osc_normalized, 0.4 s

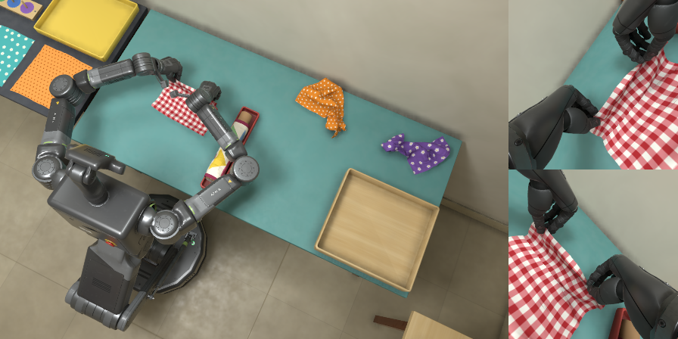R 604 -78 74, -1 0 -100, 98 21 -1, 0, tips 15 45 122, 21 55 125, 4 55 124, -13 51 122, -28 53 109. L 631 83 67, -5 2 -100, -90 44 5, 0, tips 14 -39 125, 21 -51 126, 3 -50 125, -13 -47 122, -28 -49 109. Base. Camera -3 -558 1626, 26 11 -96, 42 -91 1

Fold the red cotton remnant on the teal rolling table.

[-0.113, 0.003, -0.004, 0.006, -0.039, 0.000, 1.00, 0.000, 0.000, 0.000, 0.000, 0.000, 0.000, 0.000, 0.000, 0.000, 0.000, 0.000, 0.000, 0.000, 0.000, 0.000, -0.133, 0.021, 0.029, -0.021, -0.054, -0.009, 1.00, 0.000, 0.000, 0.000, 0.000, 0.000, 0.000, 0.000, 0.000, 0.000, 0.000, 0.000, 0.000, 0.000, 0.000, 0.000, 0.000, 0.000, 0.000]
